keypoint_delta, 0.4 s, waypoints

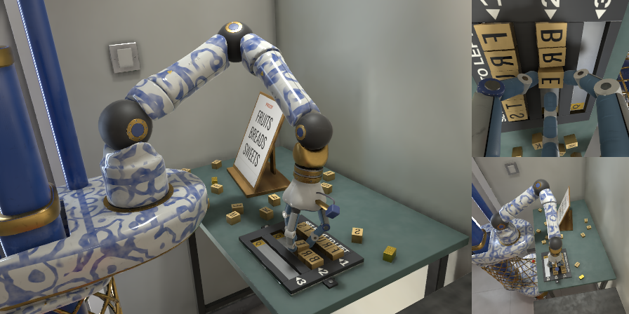R 102 484 703, -15 99 -5, -99 -15 6, 29, tips 0 -24 146, 22 13 147, -15 9 145. Base. Camera 523, -3 36 93, 100 8 0

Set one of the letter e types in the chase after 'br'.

R487505492509497513539508511t500504499i496495498m500500500
